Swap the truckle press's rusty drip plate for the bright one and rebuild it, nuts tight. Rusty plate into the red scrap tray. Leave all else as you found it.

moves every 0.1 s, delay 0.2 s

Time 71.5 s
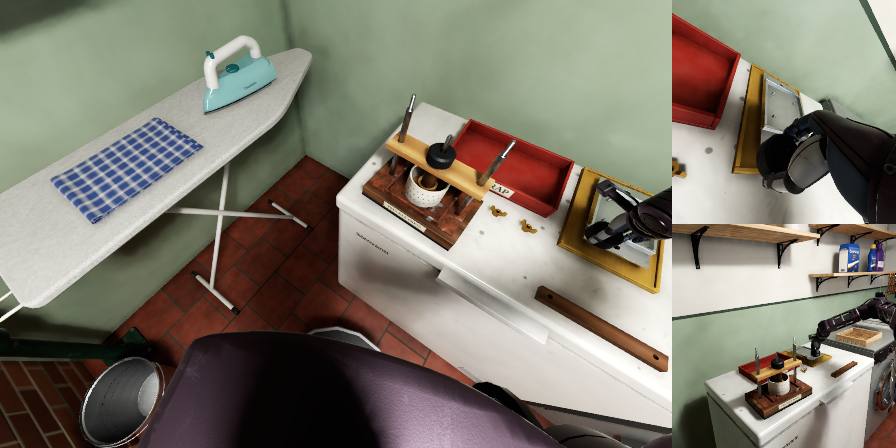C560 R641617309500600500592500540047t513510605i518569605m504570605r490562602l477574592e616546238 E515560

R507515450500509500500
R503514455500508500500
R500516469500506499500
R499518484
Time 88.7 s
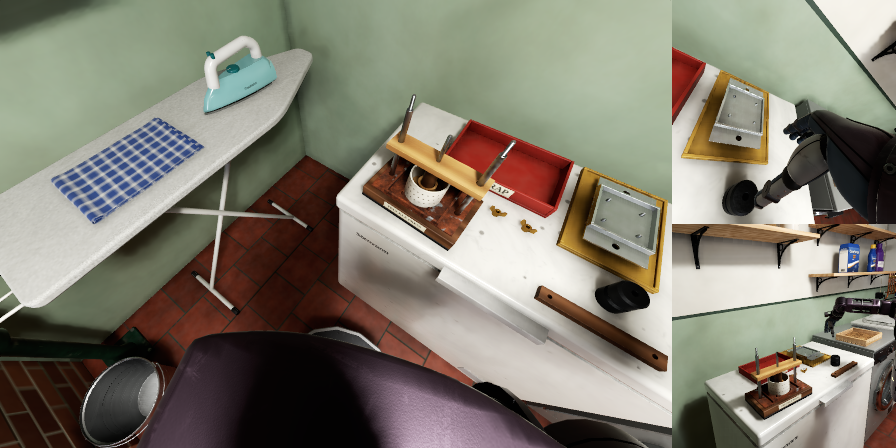C560 R649585293500600500590500543081t513492604i517586605m503586605r489586602l477583588e615547215 E515560

R491450531500492500500e499473528
R487450532500492500500e496465528
R483451531500493499500e493462527
R479453531500493499500e490462527
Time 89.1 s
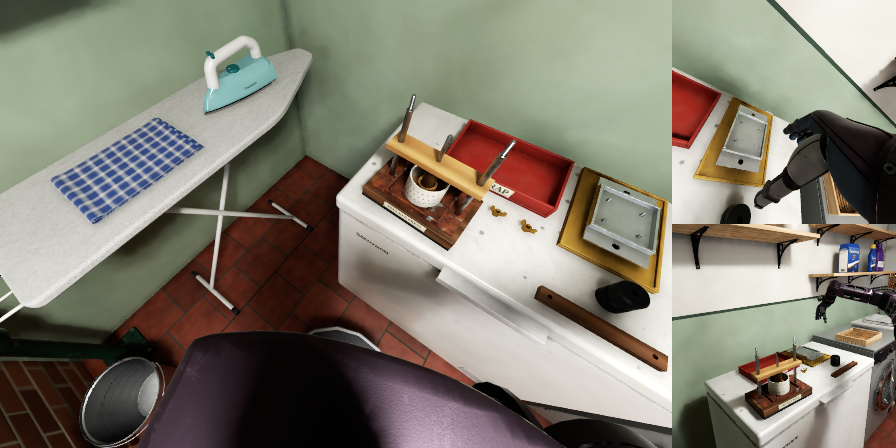C560 R647565306499600500584501554081t513492604i517586605m503586605r489586602l477583588e616539226 E515560

R474457530500493500500e488465526
R468459530501493500500e486466526
R462464529501494500500e484468523
R457468528501495500500e482470522
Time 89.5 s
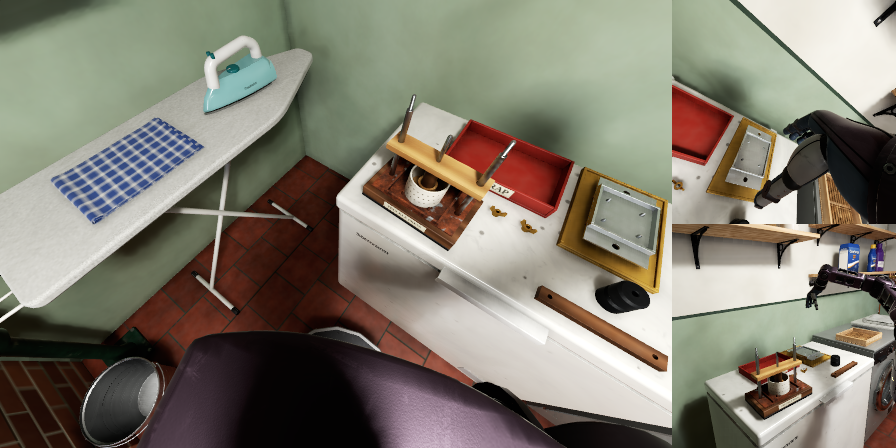C560 R636545319500600500578501563081t513492604i517586605m503586605r489586602l477583588e611520240 E515560

R452475525500495500500e482473520
R448483524500495500500e481474518
R445492521500495500500e481477515
R444500518500495500500e484483514
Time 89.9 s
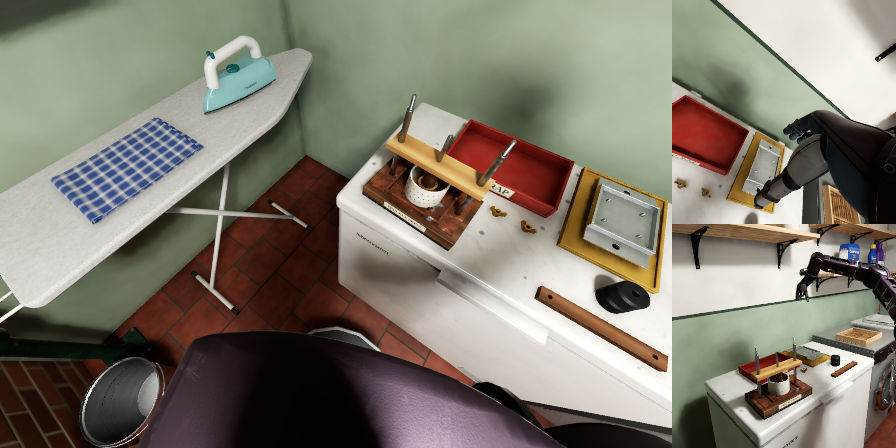C560 R621535329500600500574500568081t513492604i517586605m503586605r489586602l477583588e605511246 E515560

R444509515500496500500e487489513
R445517513500496500500e486489513
R447525511500497501500e485489512
R450530509500497501500e487492514
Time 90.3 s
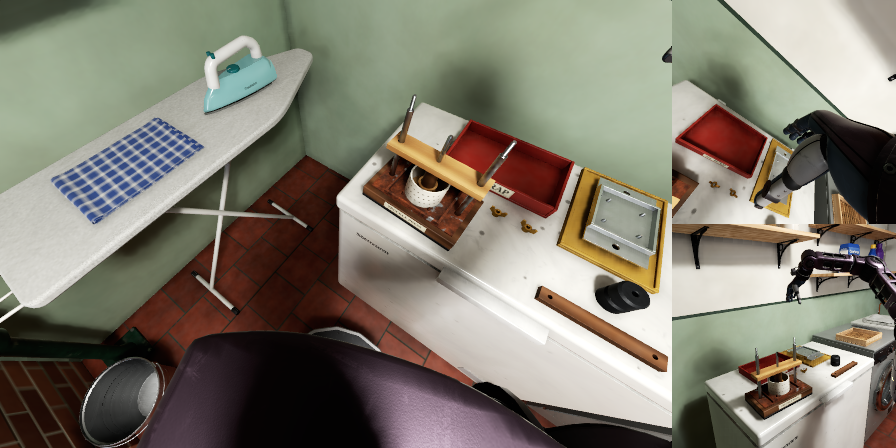C560 R599536336500600500569500572081t513492604i517586605m503586605r489586602l477583588e599503253 E515560

R454536507500497500500e490497516
R457540505500497500500e491502519
R460544504e493508522
R462545504
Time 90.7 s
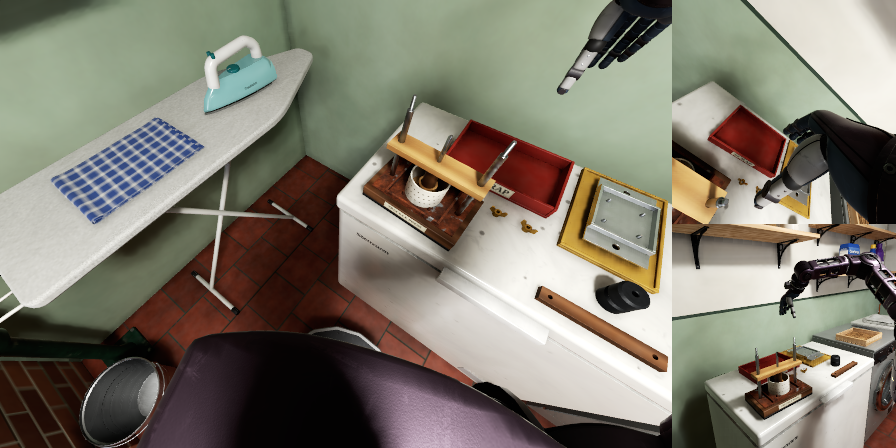C560 R580549339500600500566500575081t513492604i517586605m503586605r489586602l477583588e593500259 E515560

R465546504501499501500
R468546503
R475537502500499500500
R482526501
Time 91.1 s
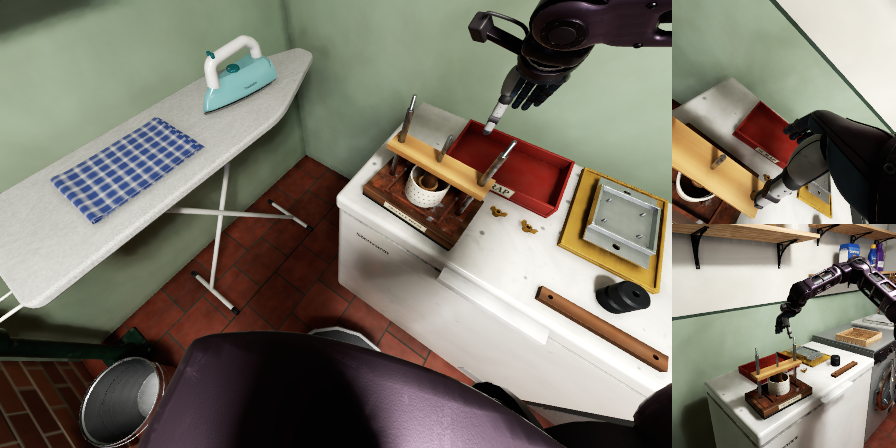C560 R565568341500600500565500576081t513492604i517586605m503586605r489586602l477583588e589503269 E515560

R490513500
hold
hold
hold
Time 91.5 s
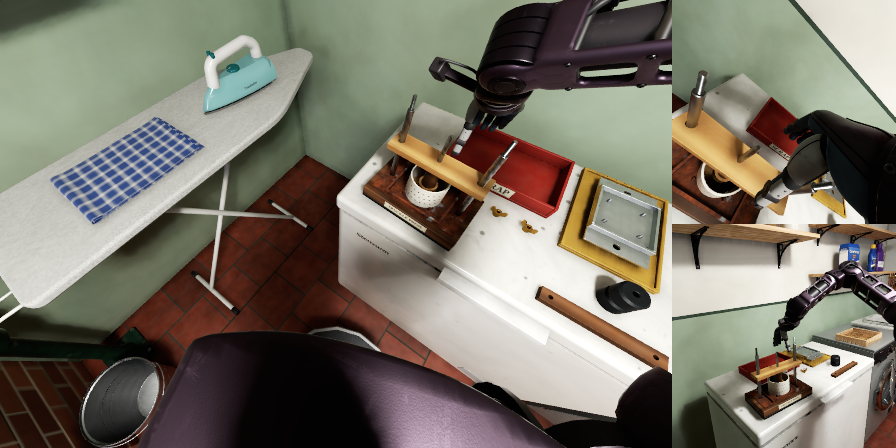C560 R560577342500600500565500576081t513492604i517586605m503586605r489586602l477583588e586507276 E515560

R499499500
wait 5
R499500499
hold
hold
R498510498
R498521498e499507507
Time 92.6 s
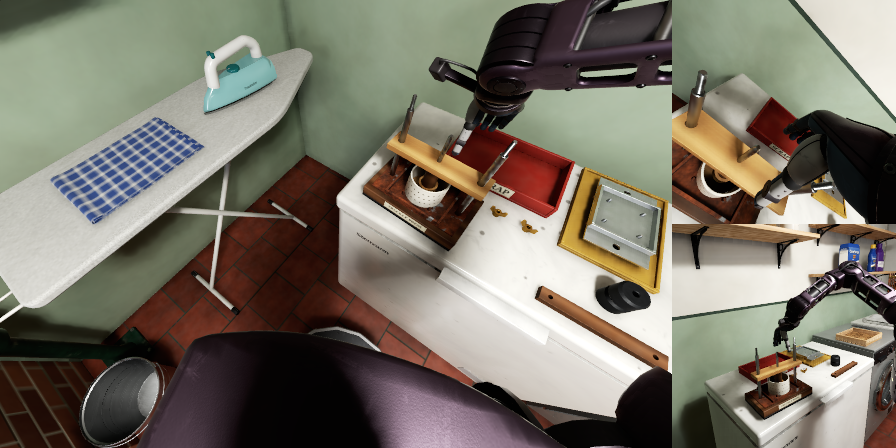C560 R560577342500600500565500576081t513492604i517586605m503586605r489586602l477583588e586507276 E515560

R499530498
R499533500
R499535499
R499532499e506526511
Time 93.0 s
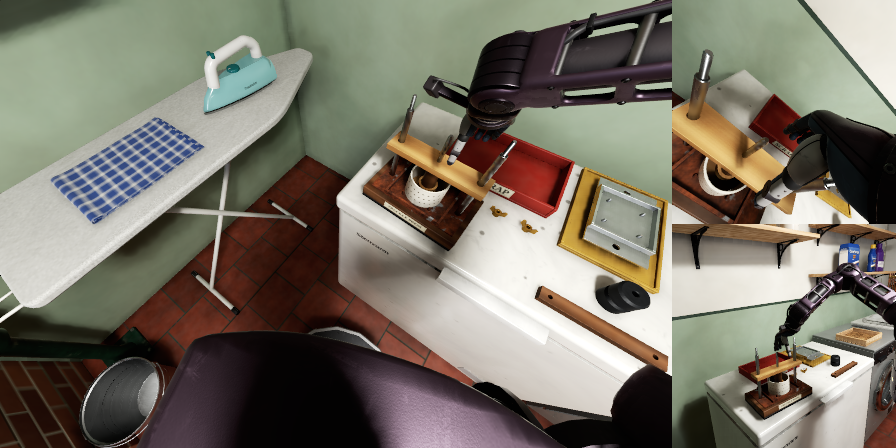C560 R560584341500600500565500576081t513492604i517586605m503586605r489586602l477583588e586510278 E515560

R499525499e506523508
R499517499e504516505
R498508499
R498502499
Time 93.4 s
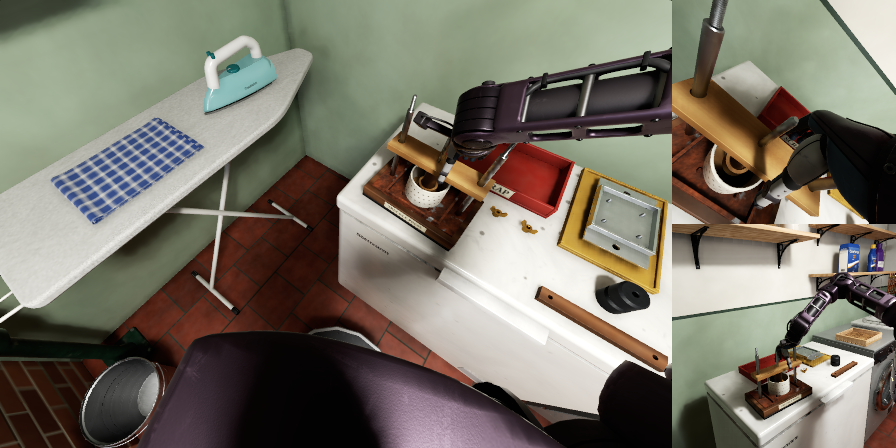C560 R560597341500600500565500576081t513492604i517586605m503586605r489586602l477583588e587519282 E515560

hold
Rt500507500i500495500m500495500r500495500l500494503
Rt500513500i500488500m500489500r500489500l500488503
Rt500512500i500489500m500489500r500489500l500488503
